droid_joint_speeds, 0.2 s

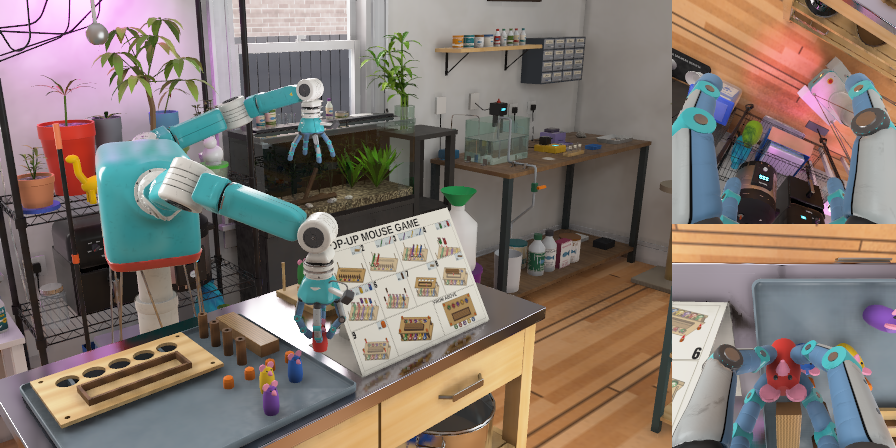R joints 36 110 -66 69 -60 72 -8, 265 -758 1034, -1 -1 -100, -90 44 1, 24, tips 0 -18 123, 17 0 123, 0 20 123, -21 0 123. L joints 107 29 -71 53 -77 105 -41, 541 95 1226, 0 0 -100, 0 -100 0, 126, tips 0 73 123, 73 0 123, 0 -73 123, -73 0 123. Torso joints 511. Base. Camera -110 -1872 1625, 33 90 -29, 94 -35 -2

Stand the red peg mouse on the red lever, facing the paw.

[0.09, 0.76, -0.31, 1.25, 0.18, -0.44, 0.39, 0.92, 0.000, 0.000, 0.000, 0.000, 0.000, 0.000, 0.000, 0.000, 0.000, 0.000, 0.000, 0.000, 0.00, -0.01, 0.00, -0.01, 0.00, 0.00, 0.00, 0.00, 0.000, 0.000, 0.000, 0.000, 0.000, 0.000, 0.000, 0.000, 0.000, 0.000, 0.000, 0.000, 0.001, 0.000, 0.000, 0.00]
